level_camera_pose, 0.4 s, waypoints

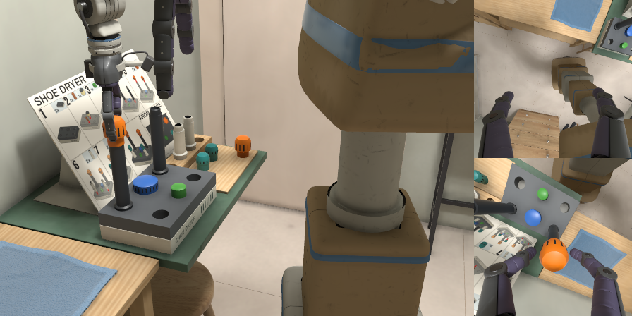R -240 414 953, 0 100 0, 8 0 -100, 55, tips 0 -36 145, 0 36 146. L -65 164 551, 0 100 0, 6 0 100, 126, tips 0 75 146, 0 -74 147. Base. Camera 666, 0 45 89, 100 1 0
R440604488500600500508500400055t500500500i500500500 L484541388500600500506500600126t500500500i500500500 B500500500

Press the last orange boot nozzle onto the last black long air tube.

R441594489500600500507500400054t500499501i500499500
